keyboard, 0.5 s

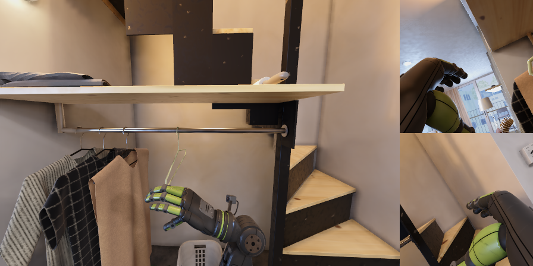R 435 74 16, -21 8 97, 88 -42 23, 96, tips 15 -12 123, 21 106 124, 4 106 125, -13 107 122, -28 104 102. L -100 242 340, -94 30 18, 32 94 12, 88, tips 3 4 124, 21 -100 126, 4 -100 125, -12 -101 122, -26 -89 108. Camera 1468, 0 12 99, 100 0 0

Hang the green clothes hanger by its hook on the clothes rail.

L> w1 x1 little -2 -10 -3
